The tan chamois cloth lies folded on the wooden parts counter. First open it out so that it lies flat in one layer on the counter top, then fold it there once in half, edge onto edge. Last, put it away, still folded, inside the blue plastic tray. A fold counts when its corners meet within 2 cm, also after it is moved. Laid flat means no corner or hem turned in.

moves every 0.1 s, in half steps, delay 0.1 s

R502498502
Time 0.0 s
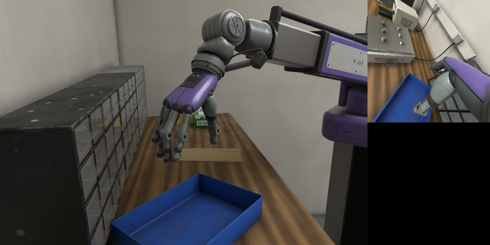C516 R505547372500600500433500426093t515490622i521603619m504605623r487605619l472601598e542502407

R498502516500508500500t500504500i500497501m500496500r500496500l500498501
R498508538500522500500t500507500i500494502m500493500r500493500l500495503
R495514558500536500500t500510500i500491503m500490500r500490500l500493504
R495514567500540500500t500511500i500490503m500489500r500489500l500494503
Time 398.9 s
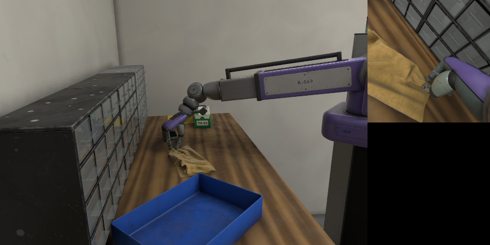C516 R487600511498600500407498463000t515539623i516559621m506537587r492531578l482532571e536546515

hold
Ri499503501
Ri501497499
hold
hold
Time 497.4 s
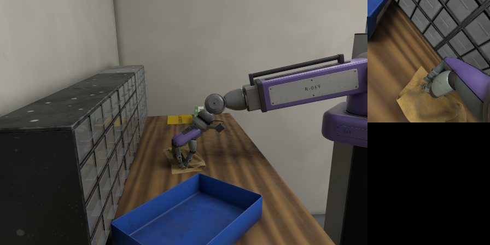C516 R497602476494600504404495472001t515539623i521559622m504551624r488552620l472555607e551548482

Rt500502499l501500500
Ri500495499l500498500
R498502500
Ri500495499
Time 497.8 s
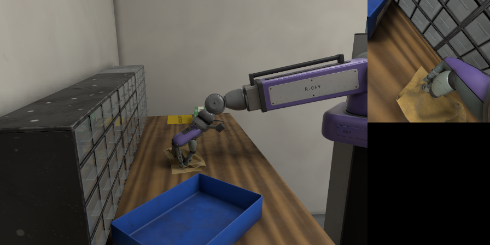C516 R497602475494600504404495472000t515539623i521556621m504550624r488548620l472552607e551548482

Ri500495499
Ri500495498
Ri499497499m500498499
R502500500t500509497i499496499m500496498
Rt501515494i499494498m501494497
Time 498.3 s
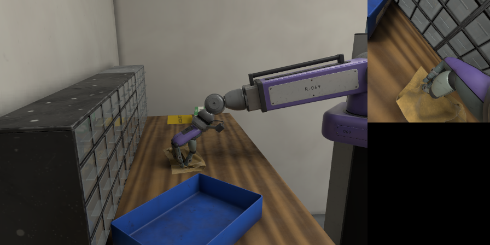C516 R497602475494600504404495472000t515538623i522554621m504550624r488548620l472550606e550548482

Rt502519492i499491497m501493497
R500498500
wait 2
R500498498
R500496498
R500492500
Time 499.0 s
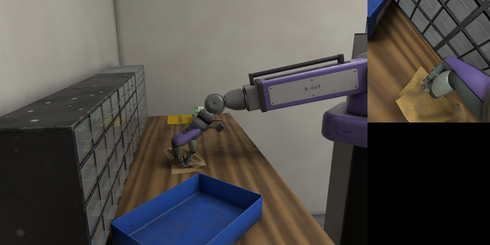C516 R497602475494600504404495472000t515539623i521552620m504550624r488548620l472550606e550548482

R500490500
R502488500
R502488500
R502490500
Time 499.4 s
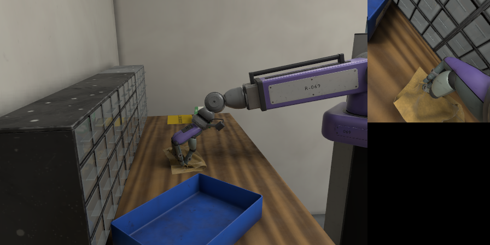C516 R497600475494600504404495472000t515539623i521552620m504550624r488548620l472550606e550547482

R500494500
hold
hold
hold
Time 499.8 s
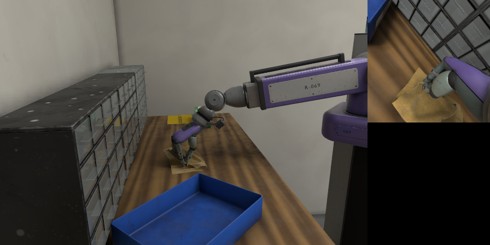C516 R497599475494600504404495472000t515539623i521552620m504549624r488548620l472550606e551546482

R499496496500498498500
R498492491501498494500
R494488489502496490500
R493488486503496488500
R491490486503494486500
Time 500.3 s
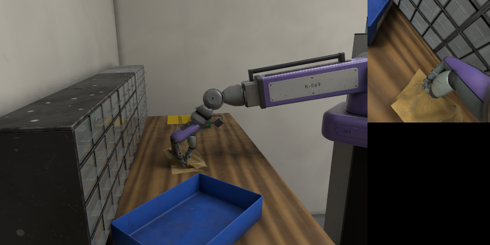C516 R497598474497600505404499470000t515539623i521552620m504549624r488548620l472550606e548544481

R489492485505496489500
R485494482504496491500
R486498480502494492500
R485502482501494494500
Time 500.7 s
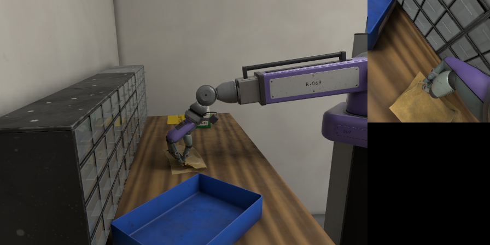C516 R495596471505600507406507468000t515539623i521552620m504549624r488548620l472550606e543541478

R487504485501496496500
R489508487
R490510490
R493510492
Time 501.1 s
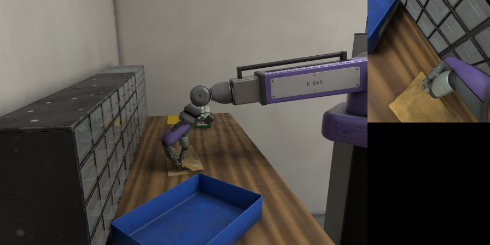C516 R492597468508599508407510465000t515539623i521552620m504549624r488548620l472550606e538541476

R495510495
hold
hold
hold
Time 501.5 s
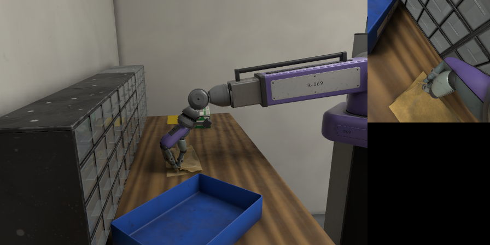C516 R491599467508599508407510465000t515539623i521552620m504549624r488548620l472550606e537543475

R502500498499500504500
R502504498498500508500
R503506497498500510500
R503504497498500510500
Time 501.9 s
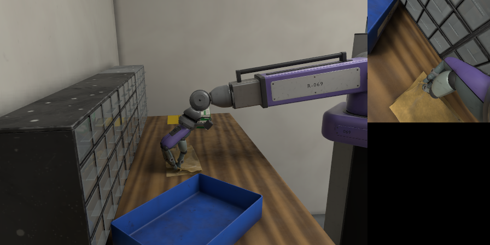C516 R491600467505600507407507465000t515539623i521552620m504549624r488548620l472550606e538544475

R504504499498500508500
R504506499497500505500
R506506501497500503500
R504504501499500504500
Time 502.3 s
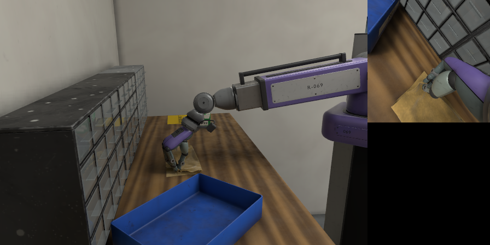C516 R492601467500600506406502465000t515539623i521552620m504549624r488548620l472550606e541546476

R504502501499500504500
hold
hold
hold
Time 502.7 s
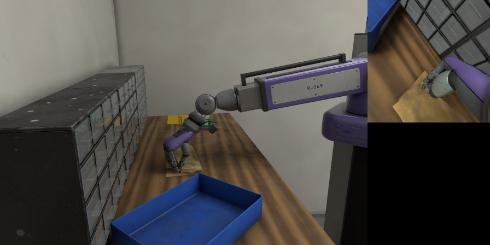C516 R492602467498600505406500465000t515539623i521552620m504549624r488548620l472550606e542547476

Rt502515493i500495498m500497497r499502500l500502500
R498498500t501502497i500506501m500510501r499511501l498510502
R497498497t500487499i500516503m500519500r499522501l499521502
R497498497t500481500i499522503m501522500r500523500l500523501
R497498497t500480501m501515499r501514499
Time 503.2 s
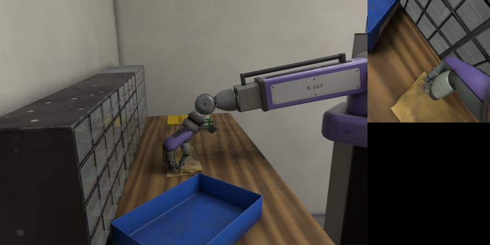C516 R492602466498600505406500465011t515535621i521562623m504562624r486562621l470564608e542547476

R494496499t500489500i500511500m500510499r501507499l502508499
R494492499t500496500i500503499r501504499l501504499
R495486497
R497480497
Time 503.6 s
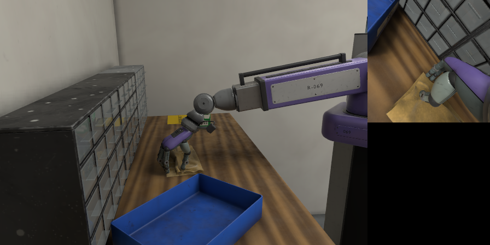C516 R490601466498600505406500465040t515520622i521575623m504575623r488574620l472577607e541546476

R498476498r500501500
R500472500
R504470501500502498500
R509476504507510495500
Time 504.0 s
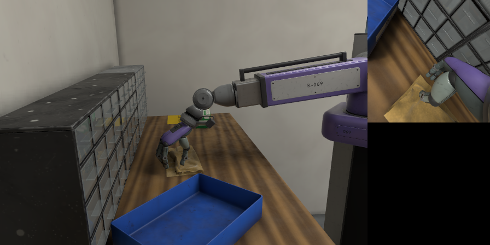C516 R490596466498600505406500465040t515520622i521575623m504575623r488575619l472577607e541543475

R515484507512518492500
R515490507517524489500
R515490507515524489500
R509494504512516492500
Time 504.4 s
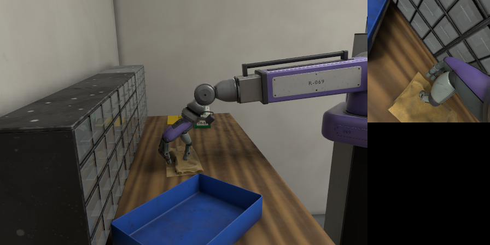C516 R493593467505599513403508477040t515520622i521575623m504575623r488575619l472577607e541539472

hold
hold
hold
R502500500504514501500
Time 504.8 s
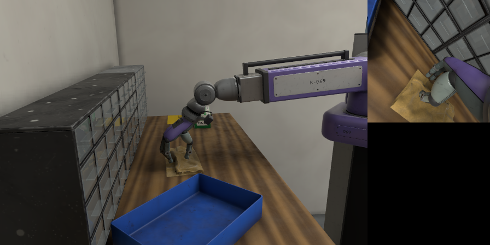C516 R494593468508598516402511482040t515520622i521575623m504575623r488575619l472577607e541537469

R504502501506530499500
R504502501510540500500
R502502500511542498500
R502502500511542498500
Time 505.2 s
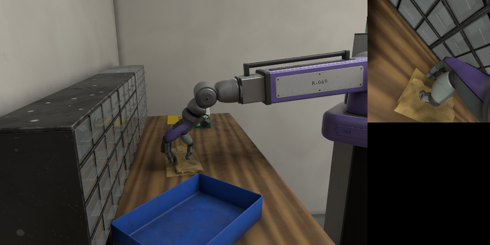C516 R494593468511598518401511501040t515520622i521575623m504575623r488575619l472577607e541538465

R502504500511542498500
R502504500510540500500
R502502500511540498500
R502502500511540498500
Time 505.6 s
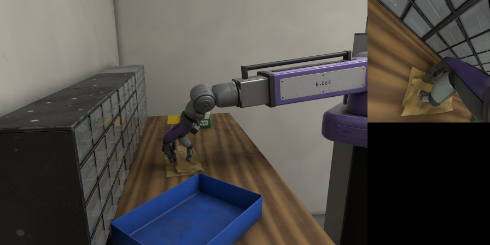C516 R495594468517596521404511526040t515520622i521575623m504575623r488575619l472577607e539539457

R502502500513542499500
R502504500513542499500
R502502502511542498500
R502502502511540498500
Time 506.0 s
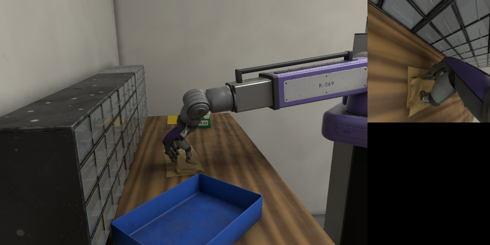C516 R495595469524594522417509555040t515520622i521575623m504575623r488575619l472577607e533541450

R502502502511540498500
R502504502511540498500
R502502500511540498500
R502502500511542498500
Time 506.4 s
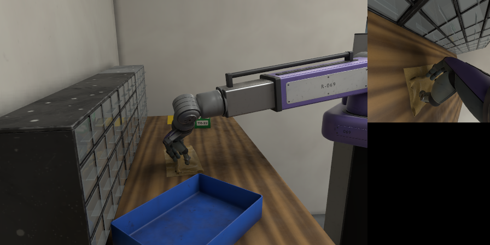C516 R496595469531593521435505576040t515520622i521575623m504575623r488575619l472577607e526543446

R502502502510538500500
R502502502506526499500
hold
hold
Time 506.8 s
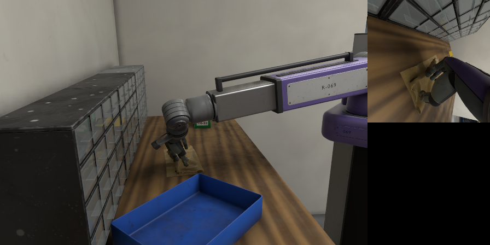C516 R496596469536592519453500588040t515520622i521575623m504575623r488575619l472577607e519545442

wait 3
R500500502
hold
hold
R502498500
hold
hold
R502498498498486502500t500504500i500498500m500496500r500497500l500496500
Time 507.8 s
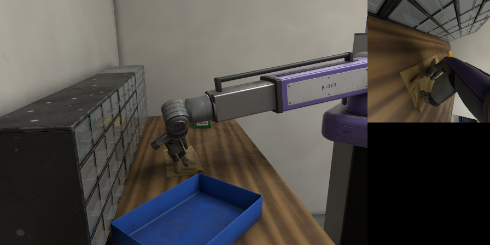C516 R496596469536591519453500588040t515520622i521575623m504575623r488575619l472577607e519545442

R501498496495470503500t500502500i500501501m500499500
R503498497493462505500t500507498i500498500m500498499
R503498497493460505500t500501500i500499500m500499500
R503500497493460505500t500502500i500496500
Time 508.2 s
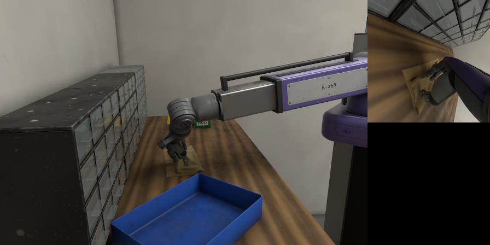C516 R496596469533592521443502582037t515522622i521575623m504573623r488573619l472574607e524544443

R501500494493460505500t500505500i500495500m500497500
R501498496493460505500t500499500i500499500m500499500
R503498497493460505500l501498500
R503498497493462505500
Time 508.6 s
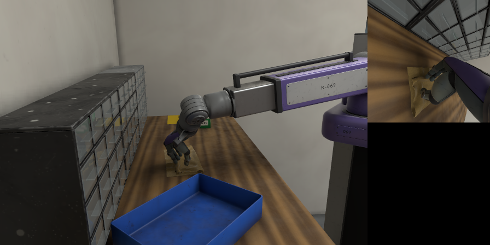C516 R496596468524594524423503564029t515526622i521570623m504571623r488572619l472573607e533543447

R503500497492462507500
R503498497490460506500
R503498497491460504500
R503498497493460505500
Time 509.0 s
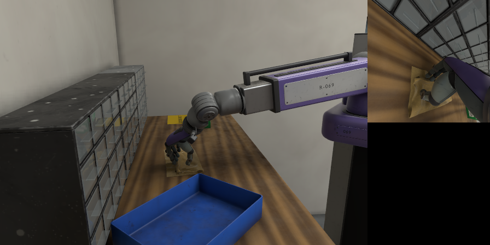C516 R496596467515596525409503542033t515523622i521572623m504571623r488572619l473572607e540542452

R502500498493462505500
R502500498493462505500
R500500498491462504500
R500500498491462504500
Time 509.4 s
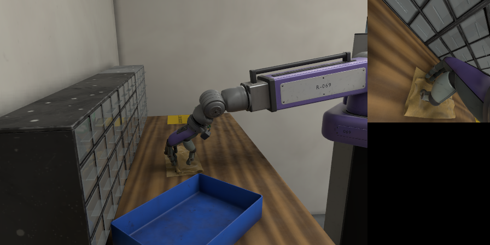C516 R496596467505597522401502513033t515523622i521572623m504571623r488572619l473571607e546542458

R501500496493460505500
R502498498493460505500
R502498498493460505500
R502498498493462505500
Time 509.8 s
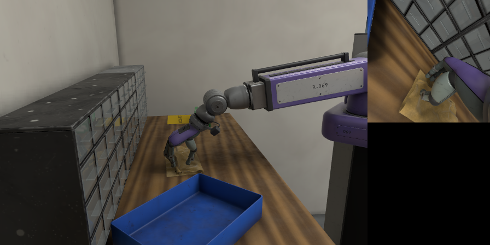C516 R495596466497598518401499486033t515523622i521572623m504571623r488572619l473571607e549543466

R500500498493464503500
R500500498495476503500
R500500500498488502500
hold
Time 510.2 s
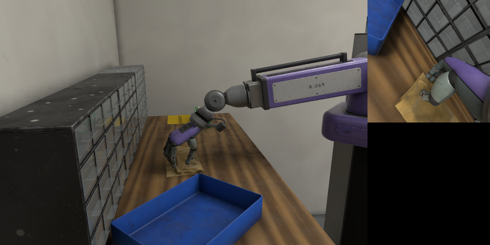C516 R495596465491599512407496464033t515523622i521572623m504571623r488572619l473571607e549543472

hold
hold
R500504500501500494500
R498510500503500488500
R496514499505500485500
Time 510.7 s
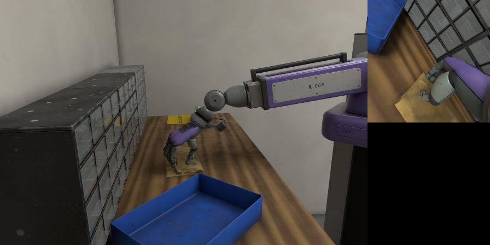C516 R495596465492599512407497463033t515523622i521572623m504571623r488572619l473571607e549543473

R496514499505502485500
R497512497505502485500
R498512498505500485500
R502508500
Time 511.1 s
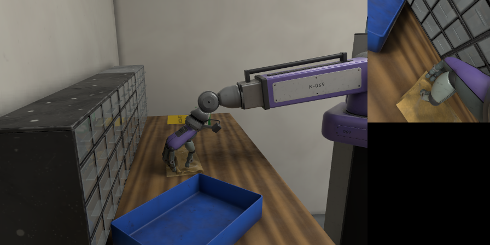C516 R495599465502599515407507464033t515523622i521572623m504571623r488572619l473571607e543543471

R507504504
R509500504500500502500
R511498505
R511498505
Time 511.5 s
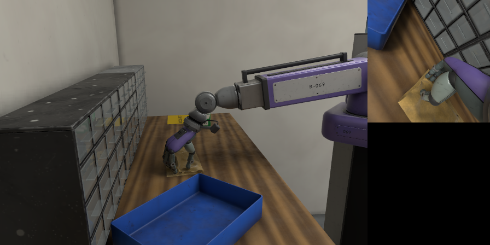C516 R496601465506598517408512463033t515523622i521572623m504571623r488572619l473571607e542544471

R511500505500500502500
R509500504499500504500
R509500504
hold
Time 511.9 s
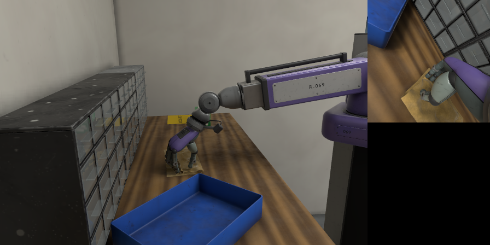C516 R498601466504599516408510463033t515523622i521572623m504571623r488572619l473571607e545544471

hold
hold
R502502500497500503500
R504504501496500507500
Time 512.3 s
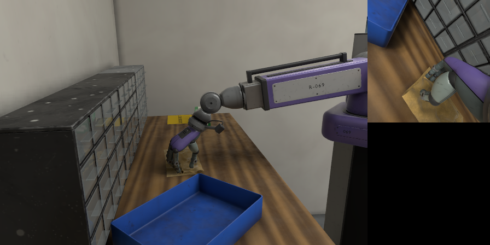C516 R498601467503599516407509463033t515523622i521572623m504571623r488572619l473571607e546544472

R504506501496500509500
R504504501496500509500
R504504501496500509500
R504504501496500507500
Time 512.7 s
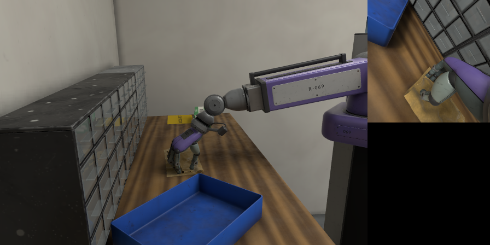C516 R499602467497599513407503463033t515523622i521572623m504571623r488572619l473571607e549546473

R502506500496500507500
R502504500498500508500
R502504500
Rt500500501
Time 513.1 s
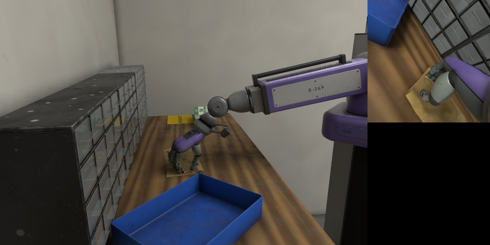C516 R499602467492599512407497463033t515524621i521572623m504571623r488572619l473571607e551548474

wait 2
R498504500501500496500
R496504499502500492500
R496504499502500490500t501499501
hold
